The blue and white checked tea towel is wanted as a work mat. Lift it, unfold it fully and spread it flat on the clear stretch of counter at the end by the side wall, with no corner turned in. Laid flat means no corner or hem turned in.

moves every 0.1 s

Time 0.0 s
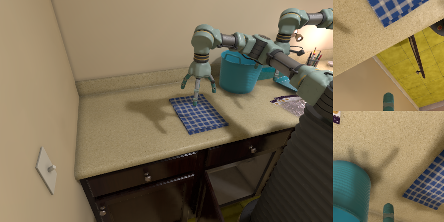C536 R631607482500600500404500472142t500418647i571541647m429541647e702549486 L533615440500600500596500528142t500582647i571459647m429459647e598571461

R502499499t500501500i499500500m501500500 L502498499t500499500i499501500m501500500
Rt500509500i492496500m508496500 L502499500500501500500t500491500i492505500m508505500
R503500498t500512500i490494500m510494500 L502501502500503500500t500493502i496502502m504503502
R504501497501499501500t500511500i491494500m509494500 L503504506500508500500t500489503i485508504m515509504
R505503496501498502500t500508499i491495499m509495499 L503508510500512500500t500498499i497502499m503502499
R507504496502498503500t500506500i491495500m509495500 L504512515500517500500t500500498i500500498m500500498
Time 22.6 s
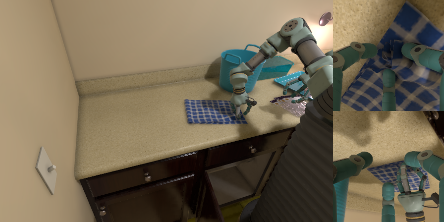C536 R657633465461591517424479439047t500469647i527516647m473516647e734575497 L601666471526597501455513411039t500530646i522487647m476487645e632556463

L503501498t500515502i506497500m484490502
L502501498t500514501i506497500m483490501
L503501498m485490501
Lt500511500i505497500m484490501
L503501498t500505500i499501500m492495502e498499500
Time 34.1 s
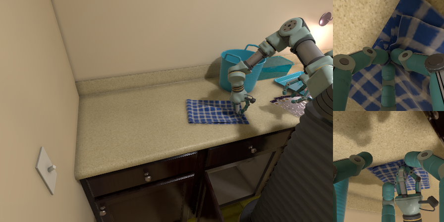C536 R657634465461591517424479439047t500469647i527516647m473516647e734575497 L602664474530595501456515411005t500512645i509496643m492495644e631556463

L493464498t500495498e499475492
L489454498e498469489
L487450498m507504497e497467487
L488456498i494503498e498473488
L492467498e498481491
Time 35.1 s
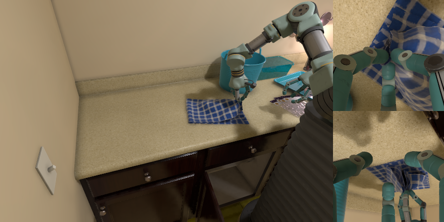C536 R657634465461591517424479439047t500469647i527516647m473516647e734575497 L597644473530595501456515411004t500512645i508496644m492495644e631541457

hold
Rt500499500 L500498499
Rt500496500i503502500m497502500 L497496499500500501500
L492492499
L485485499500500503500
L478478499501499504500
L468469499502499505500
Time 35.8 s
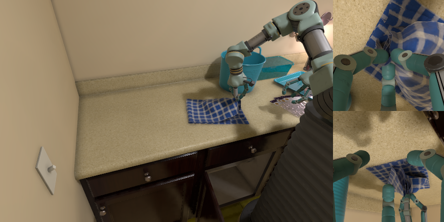C536 R657634465461591517424479439054t500465647i530517647m470517647e734575497 L593640473527596502456514411004t500512645i508496644m492495644e630540456

L461462499502500506500
L454456499502500507500
L451454499502500508500
L448454499502499508500
L446455498502499509500e473486489
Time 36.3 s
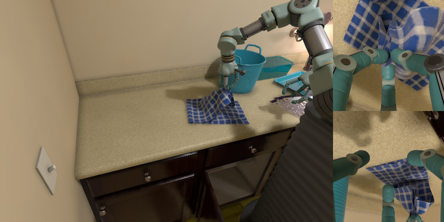C536 R656634465461591517424479439054t500465647i530517647m470517647e734575497 L575625474519598504455512412004t500512645i508496644m492495644e624533452

L443459497502500509500
L441462496502500509500
L438467494502500509500
L436471494502499509500
L435475492502499509500m508504496
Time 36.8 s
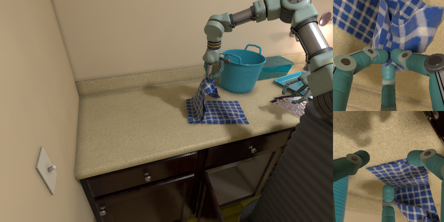C536 R656634465461591517424479439054t500465647i530517647m470517647e734575497 L551610473507600507454509412004t500512645i508496644m492495644e612529448

R500499499 L435478492502499509500e456506491
R496501499500499500500 L434483490502500509500e455509490
R491503500500498500500 L434488488502500510500e455511489
R481507500500495499500 L435496486503500510500
R472511501500493499500 L435502483503499510500
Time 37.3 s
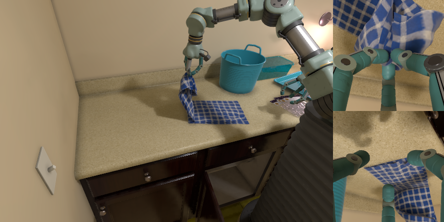C536 R654635465461591516425479437054t500465647i530517647m470517647e732576497 L525605469495599509454506412004t500512645i508496644m492495645e595532444

R460516503500491498500 L435508482503499510500
R450520504499488498500 L435513480502499509500
R442523504499486497500e453517495 L437518479502500509500
R437525504500485498500e450515493 L439521477502500509500
R435525504500485498500e446515489 L442525476502500509500
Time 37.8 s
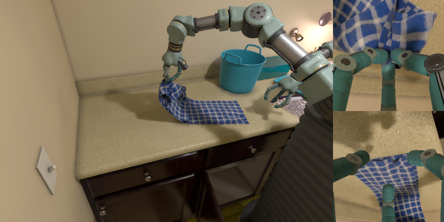C536 R634643466463592509435481426054t500465647i530517647m470517647e716581496 L499610462484598512454503411004t500512645i508496644m492495645e577541439

R435526504500485498500 L445529475502500508500e457535481
R436525504500485498500 L450532474502500507500
R439524504500486498500 L454533475
R447521504500487498500 L462532477501500504500
R455518503500490499500 L468528480501499504500
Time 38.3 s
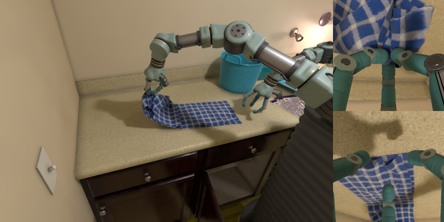C536 R609653468465594501450483415054t500465647i530517647m470517647e696587490 L478623453476596514453501412004t500512645i508496644m492495645e561555431

R467512502500492500500 L478520484
R478508501500495500500 L486513489
R489504500500497500500 L494506493501500502500
R495501500
hold
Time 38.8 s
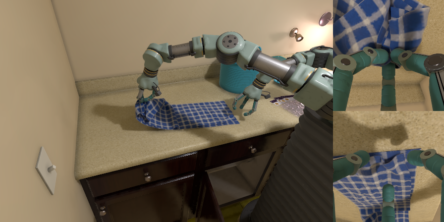C536 R599657469466594498457483411054t500465647i530517647m470517647e688590486 L471630449473595515454501411004t500512645i508496644m492495645e556561428

hold
hold
L502498498
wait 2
R503498499
L505497499
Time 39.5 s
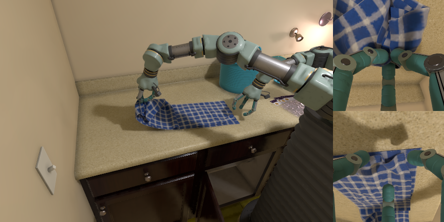C536 R599657469466594498457483411054t500465647i530517647m470517647e688590486 L471630449473595515454501411004t500512645i508496644m492495645e556561428

hold
hold
hold
hold
R497499500500499500500
R491500500500497500500
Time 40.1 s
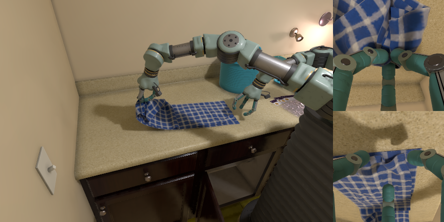C536 R599657469466594498457483411054t500465647i530517647m470517647e688590486 L472629449473595515454501411004t500512645i508496644m492495645e557560428

R480502501500494500500
R470503502500492500500
R465505503500491500500
R465508503500491501500
R473511502500493501500
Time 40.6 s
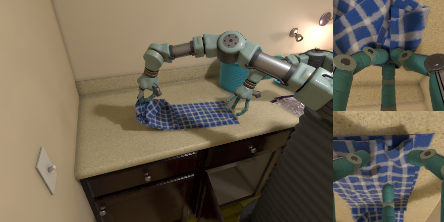C536 R588659470467594495466483408054t500465647i530517647m470517647e678592479 L471629449473595515454501411004t500512645i508496644m492495645e557560428

R482513501
R492514500
R498515499
R501512499
R501509499
